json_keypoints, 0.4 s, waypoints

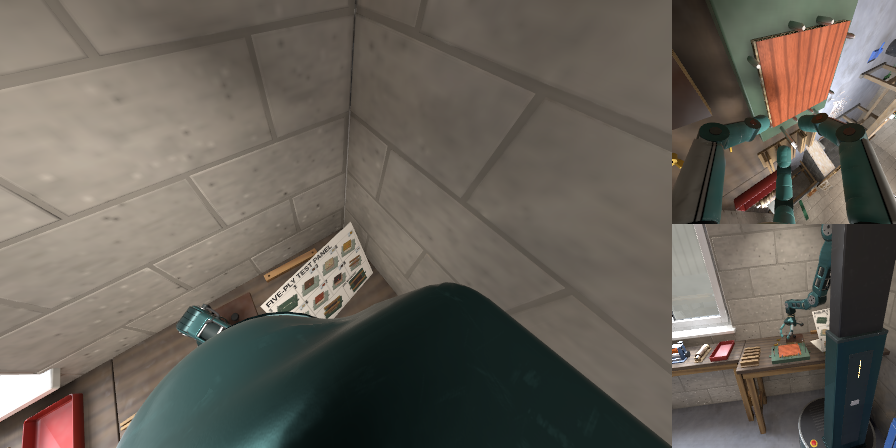R 355 223 107, -42 46 -78, -53 57 62, 40, tips 0 -28 153, 24 14 152, -25 14 153. Base. Camera 83 -47 968, 41 -37 -83, -66 -75 0
{"arm": {"points": [405.9, 168.9, 200.6, 371.0, 206.3, 88.0, 339.0, 240.7, 125.3], "thumb": [0.0, -28.4, 152.5], "index": [24.2, 14.0, 152.2], "middle": [-24.7, 14.2, 152.5]}, "base": [0.0, 0.0, 0.000]}

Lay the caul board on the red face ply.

{"arm": {"points": [454.0, 147.9, 206.6, 456.8, 152.9, 81.2, 396.0, 188.1, 102.8], "thumb": [0.0, -34.8, 152.5], "index": [29.6, 17.4, 152.2], "middle": [-30.1, 17.2, 152.5]}}
